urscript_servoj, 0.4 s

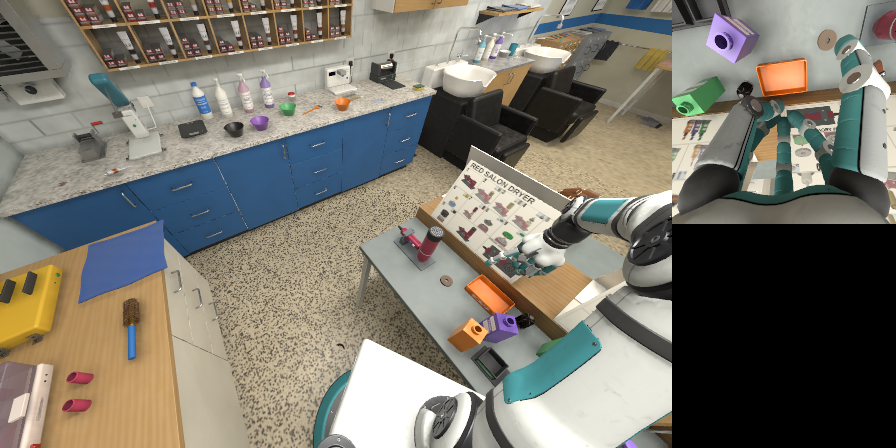R joints 17 26 101 0 54 -12, 574 -159 269, -1 0 -100, 100 -10 -1, 10, tips 0 -13 147, 85 -28 147, 8 10 147, -8 10 147, -12 -4 147. Torso joints 762. Base. Head 25 50. Camera 14 220 904, 58 27 -77, 42 -91 0
servoj([0.3039, 0.4502, 1.7542, -0.0009, 0.9412, -0.2049])
rq_move(239)
set_thumb([0.000, -0.013, 0.147])
set_index([0.085, -0.028, 0.147])
set_middle([0.008, 0.010, 0.147])
set_ring([-0.008, 0.010, 0.147])
set_little([-0.012, -0.004, 0.147])
set_torso([0.762])
set_base([0.000, 0.000, 0.0000])
set_head([0.4378, 0.8728])

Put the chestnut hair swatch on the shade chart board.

servoj([0.3054, 0.4459, 1.7588, 0.0013, 0.9401, -0.2076])
rq_move(241)
set_middle([0.007, 0.010, 0.147])
set_ring([-0.007, 0.010, 0.147])
set_base([0.038, 0.047, -0.0006])
